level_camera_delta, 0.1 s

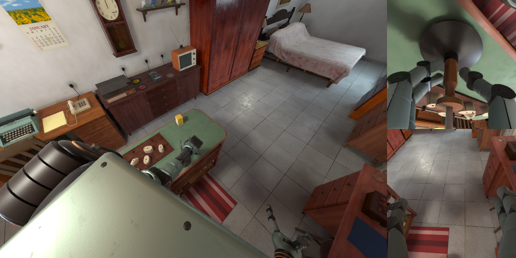R 375 663 29, 58 50 64, 73 3 -68, 126, tips 0 -75 146, 12 74 147, -12 74 147. L -86 847 416, -37 93 9, -24 0 -97, 22, tips 0 20 146, 12 -19 146, -12 -19 147. Base. Head 30 52. Camera 907, -1 78 62, 100 1 0

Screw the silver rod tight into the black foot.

R500500500 L500499500500438500493t500495500i500504500m500504500 B500500500
